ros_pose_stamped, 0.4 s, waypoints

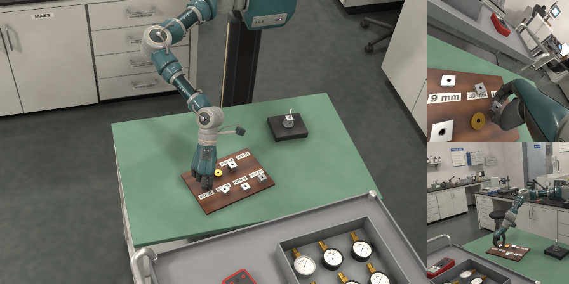R 654 -347 825, 0 1 -100, 93 -37 0, 19, tips 15 30 124, 23 64 125, 6 64 125, -10 40 64, -21 39 57. Base. Camera 1763 -693 2351, -63 20 -75, 25 97 5
pose: {position: {x: 0.6542, y: -0.3466, z: 0.8253}, orientation: {x: -0.827, y: -0.562, z: -0.005, w: 0.004}}
gripper: {position: 0.0193}
thumb: {thumb_x: 0.0152, thumb_y: 0.0301, thumb_z: 0.1238}
index: {index_x: 0.0232, index_y: 0.0645, index_z: 0.1249}
middle: {middle_x: 0.0059, middle_y: 0.0644, middle_z: 0.1247}
ring: {ring_x: -0.0099, ring_y: 0.0403, ring_z: 0.0635}
little: {little_x: -0.0210, little_y: 0.0393, little_z: 0.0574}
base: {forward: 0.0000, left: 0.0000, turn_left: 0.000}

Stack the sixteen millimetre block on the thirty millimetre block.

pose: {position: {x: 0.6542, y: -0.3468, z: 0.8289}, orientation: {x: -0.826, y: -0.564, z: 0.000, w: 0.003}}
gripper: {position: 0.0043}
thumb: {thumb_x: 0.0171, thumb_y: 0.0489, thumb_z: 0.1178}
index: {index_x: 0.0225, index_y: 0.0536, index_z: 0.1219}
middle: {middle_x: 0.0060, middle_y: 0.0546, middle_z: 0.1208}
ring: {ring_x: -0.0099, ring_y: 0.0404, ring_z: 0.0601}
little: {little_x: -0.0205, little_y: 0.0398, little_z: 0.0546}
base: {forward: -0.0005, left: -0.0006, turn_left: 0.000}
